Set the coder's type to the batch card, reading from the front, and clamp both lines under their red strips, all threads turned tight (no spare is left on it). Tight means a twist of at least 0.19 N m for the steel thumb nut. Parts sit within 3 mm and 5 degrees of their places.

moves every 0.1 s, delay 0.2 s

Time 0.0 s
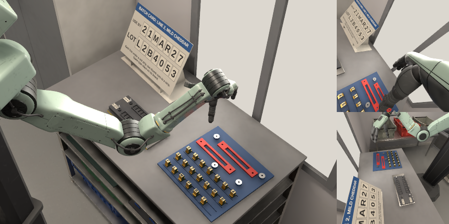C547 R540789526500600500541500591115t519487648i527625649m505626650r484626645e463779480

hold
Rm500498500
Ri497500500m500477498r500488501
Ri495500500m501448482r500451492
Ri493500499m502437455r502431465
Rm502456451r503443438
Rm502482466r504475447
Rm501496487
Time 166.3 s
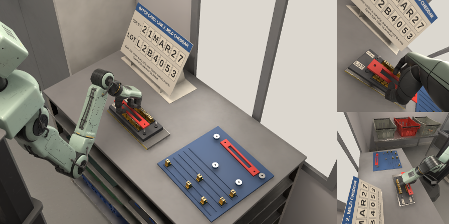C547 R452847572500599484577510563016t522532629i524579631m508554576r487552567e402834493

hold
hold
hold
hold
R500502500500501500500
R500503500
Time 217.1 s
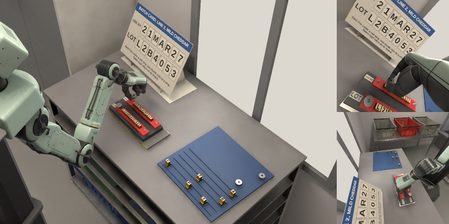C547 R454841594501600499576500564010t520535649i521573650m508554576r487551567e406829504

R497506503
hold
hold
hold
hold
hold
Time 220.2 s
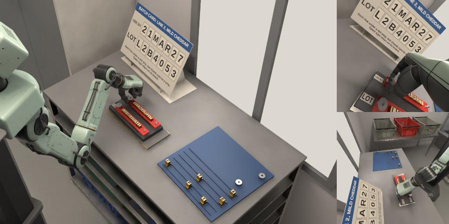C547 R452849597500600500576500565016t519531649i520578650m508554575r487551567e404831502

R497500503i500502500m500497507r500497508
R490499509m500500508r500499507
R485499508r500500505
R484500499m500500503r500500503
R490500493m500500503r500500502
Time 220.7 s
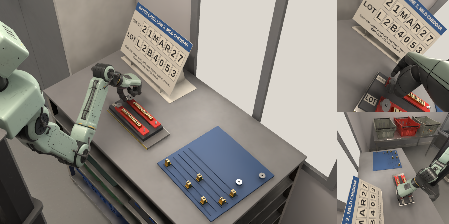C547 R449849599500600500576500565015t519532649i520581650m508552585r487549578e403830504

R502499491
R510500491m500501502
R514501489m500501502
R514501486
R512501485i499495499
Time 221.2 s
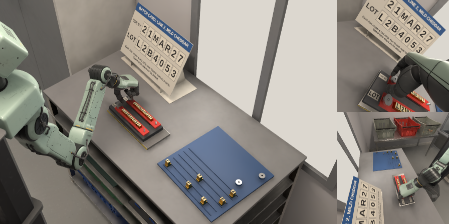C547 R449849596500600500576500565018t519532649i521585651m508552589r487549580e403831501

R511500494i499493499
R514500507
R512500514i500499500
R502500513i500501500
R493500511
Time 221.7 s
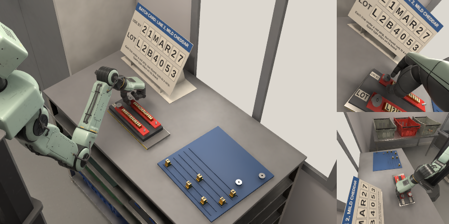C547 R456849596500600500576500565016t519531649i520579650m508553589r487549580e405831502

R490499513t502502500i500501500
R490500516t505503500
R492500517t507507500
R489500507t507509499
R481500489t504509499
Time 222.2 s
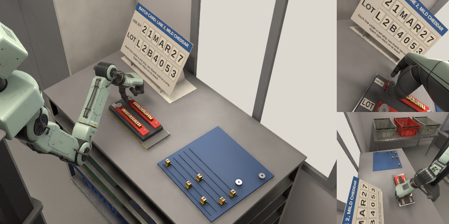C547 R452849602500600499576500565020t519527649i520580650m508553590r487549580e405829506

R483500480t500501500
R497499485t498498500
R509500490t497498500
R514502490
R514501486t499499500
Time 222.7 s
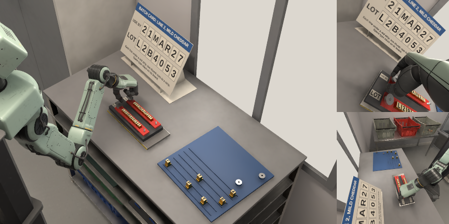C547 R447849597500600501576499565016t520533649i521583651m508553590r487549580e402831501

R511500485i499495499
R511500494i499494499
R515500507i500495499
R512501514i500499500
R502500513i500501500
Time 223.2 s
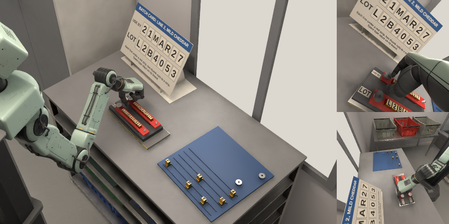C547 R456849594500600500576500565015t520532649i520579650m508553590r487549580e405831500

R493500511
R490499513t502502500
R490500516
R493500517t506507499
R489500507t506509499
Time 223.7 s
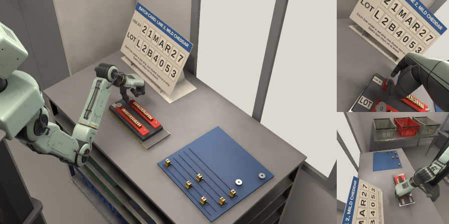C547 R453849600500600499576500565022t516525649i520580650m508553590r487549580e405829505

R481499489t504509499
R483500480t501502500
R497499485t499499500
R509500491t498498500
R514501490t498498500
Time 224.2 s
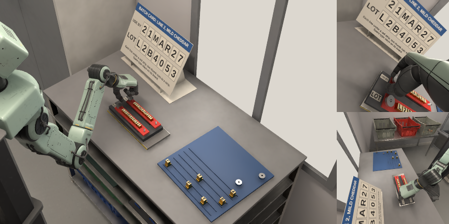C547 R446849597500600501576499565014t521534649i521581650m508553590r487549580e402831501

R514501486
R511500485i499495499
R511500493
R515501507i500495499
R512501515i500499500
